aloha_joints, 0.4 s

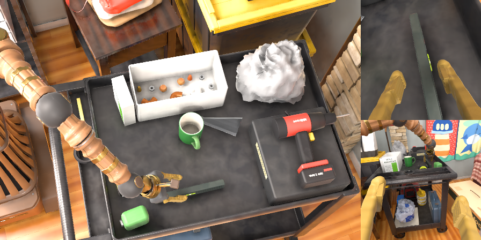R joints 139 58 17 139 64 -34 35, 337 -94 984, 19 98 -7, 92 -20 -33, 100. L joints 113 21 -19 59 -47 -38 -84, 546 647 835, 5 69 -73, 100 -8 0, 50. Torso joints 297. Camera 959 453 2438, -36 16 -92, 32 95 4
[1.967, 0.373, -0.335, 1.035, -0.825, -0.661, -1.470, 0.50, 2.420, 1.014, 0.304, 2.429, 1.114, -0.596, 0.609, 1.00, 0.297]

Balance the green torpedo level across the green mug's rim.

[1.815, 0.412, -0.294, 0.880, -0.803, -0.662, -1.481, 0.50, 2.419, 1.013, 0.305, 2.428, 1.113, -0.598, 0.610, 1.00, 0.297]
